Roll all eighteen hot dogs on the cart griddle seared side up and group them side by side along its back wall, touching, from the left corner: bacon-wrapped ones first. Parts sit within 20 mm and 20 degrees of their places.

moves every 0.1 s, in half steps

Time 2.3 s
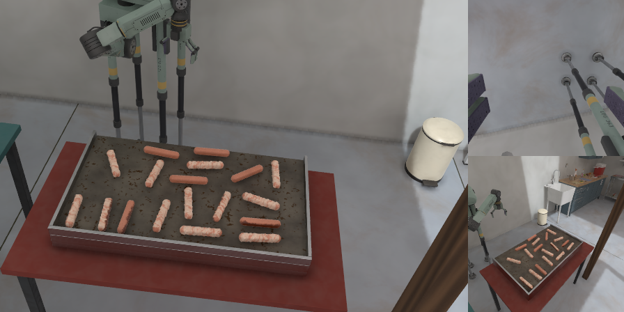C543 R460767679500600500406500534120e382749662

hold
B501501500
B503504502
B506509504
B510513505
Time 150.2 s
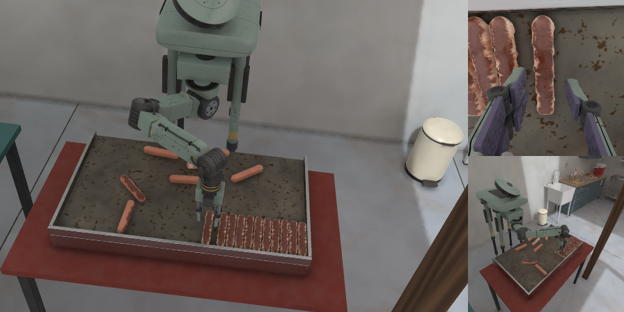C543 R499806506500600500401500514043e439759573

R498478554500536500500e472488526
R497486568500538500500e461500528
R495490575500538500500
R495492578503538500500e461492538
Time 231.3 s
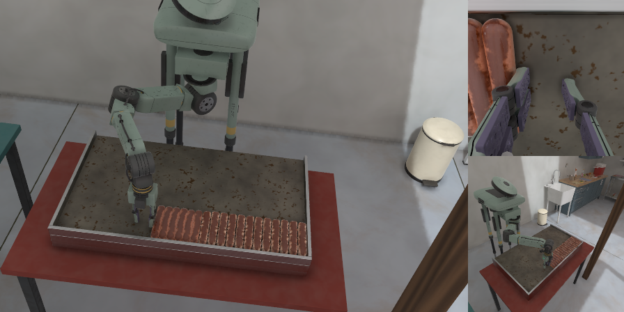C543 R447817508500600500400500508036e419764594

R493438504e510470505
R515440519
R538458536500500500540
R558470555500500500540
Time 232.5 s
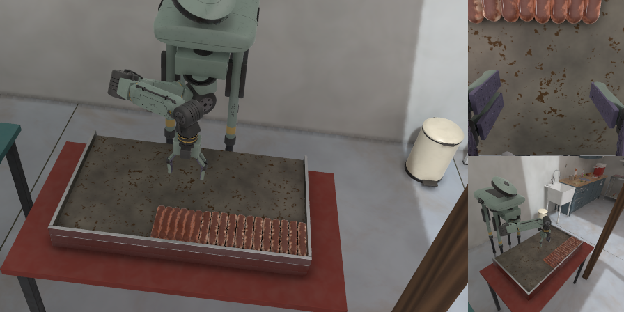C543 R481790542500600499400500507101e418752604

R580460573e518490484
R582460574e524492478
R580462573e528484480
R580460576e534486472
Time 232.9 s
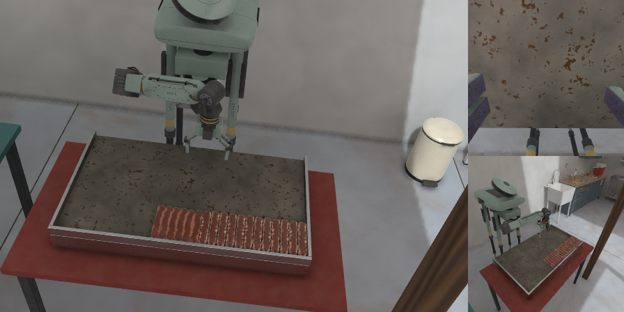C543 R497782557500600499400500507120e423748601

R582458574e540482469
R579460571e547484465
R579460571e553486463
R569466564e554498456
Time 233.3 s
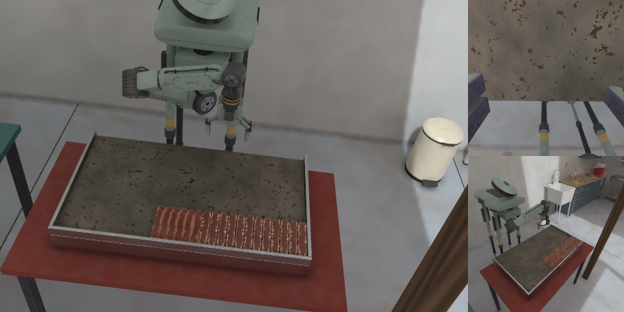C543 R513773572500600499400500507120e432745595

R560470554e551494464
R545478540e539490478
R530484527e528494483
R515492513e516504485
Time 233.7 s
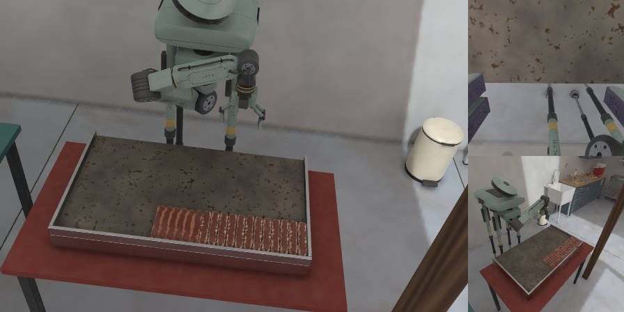C543 R523768581500600499400500507120e440743589

hold
R500502500
hold
hold
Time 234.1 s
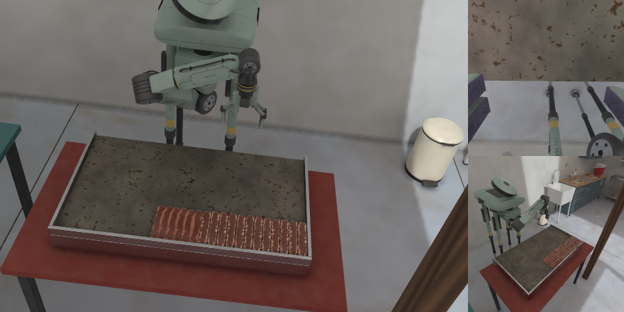C543 R524768582500600499400500507120e441744588

hold
hold
hold
hold
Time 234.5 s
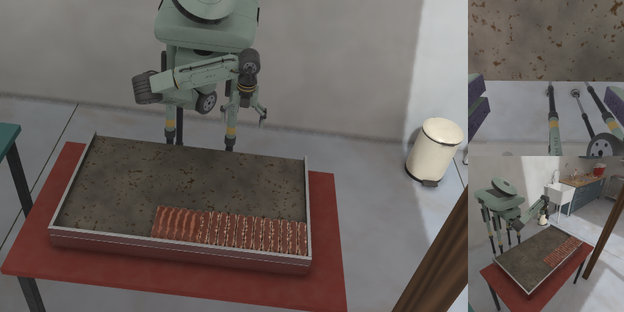C543 R524768582500600500400500507120e441744588

hold
hold
hold
hold
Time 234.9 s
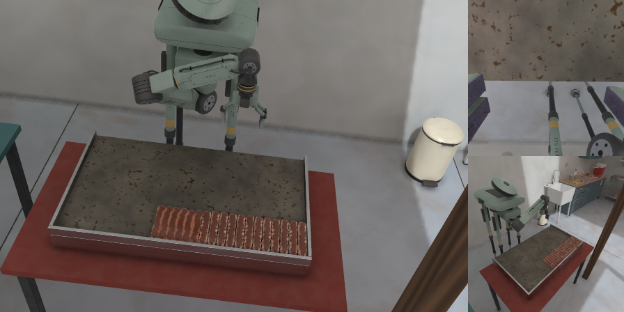C543 R524768582500600500400500507120e441744588

done
